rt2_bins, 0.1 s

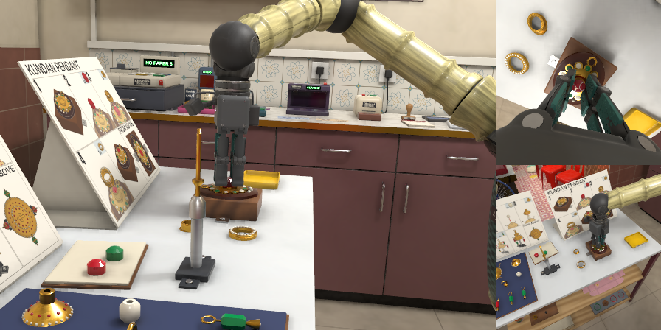R 700 0 921, 1 1 -100, 17 -99 -1, 21. Camera 642 962 1152, 2 -98 -21, -100 -3 4

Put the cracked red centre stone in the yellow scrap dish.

0 128 126 134 128 128 128 221
